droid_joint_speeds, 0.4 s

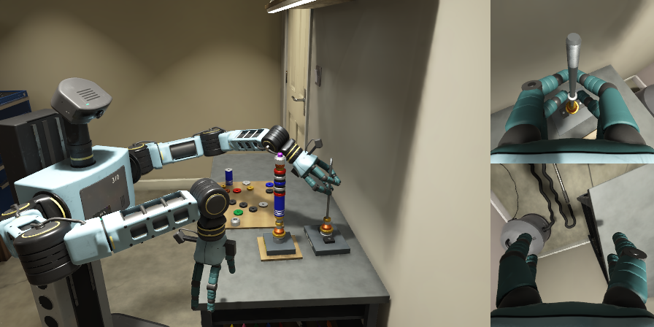R joints 108 36 -95 82 -77 97 136, 529 -173 108, 0 0 -100, 0 100 0, 112, tips 19 -66 131, 19 66 131, -19 66 131, -19 -66 131. L joints 98 38 -83 70 -116 55 -57, 747 234 202, 82 -7 -57, -9 -100 0, 0, tips 19 5 130, 19 -8 130, -19 -14 131, -19 15 131. Torso joints 489. Base. Camera 810 -774 658, -30 88 -36, 95 31 -2

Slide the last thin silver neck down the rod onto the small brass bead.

[0.00, 0.00, 0.00, 0.00, 0.00, 0.00, 0.00, 0.00, 0.000, 0.000, 0.000, 0.000, 0.000, 0.000, 0.000, 0.000, 0.000, 0.000, 0.000, 0.000, -0.24, 0.07, -0.08, 0.12, -0.24, -0.23, 0.21, 1.00, 0.000, 0.000, 0.000, 0.000, 0.000, 0.000, 0.000, 0.000, 0.000, 0.000, 0.000, 0.000, 0.000, 0.000, 0.000, 0.000]
